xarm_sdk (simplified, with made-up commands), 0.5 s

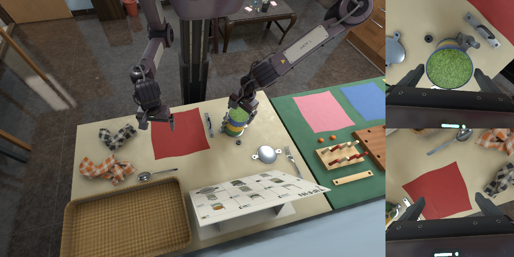R 354 -266 204, 0 0 -100, -32 -95 0, 110. L 331 116 134, 0 0 -100, -88 -47 0, 110. Base. Camera 762 -223 844, -49 13 -86, 24 97 1
right.set_servo_cartesian([354.4, -265.9, 203.6, 180.0, 0.0, -18.9])
right.set_gripper_position(850)
left.set_servo_cartesian([330.5, 115.7, 134.2, -179.8, 0.2, -61.7])
left.set_gripper_position(846)
base.move(0.0, 0.0, 0.0)

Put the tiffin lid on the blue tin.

right.set_servo_cartesian([354.6, -265.8, 203.7, 180.0, 0.0, -18.9])
left.set_servo_cartesian([331.3, 116.2, 201.6, -179.8, 0.1, -61.7])
base.move(0.0, 0.1, 0.0)
